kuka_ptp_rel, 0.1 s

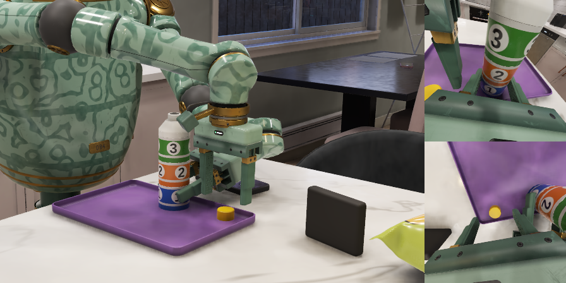R joints 102 7 -117 44 140 -91 149, 626 -123 51, 0 -1 -100, -100 -3 0, 73. L joints 54 -11 -24 46 109 -98 126, 519 -137 33, -24 -91 -34, -97 26 -1, 53. Torso joints 338. Camera 1354 -1004 421, -63 73 -24, 75 66 2

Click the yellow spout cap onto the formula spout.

L: GRIP(40.0)
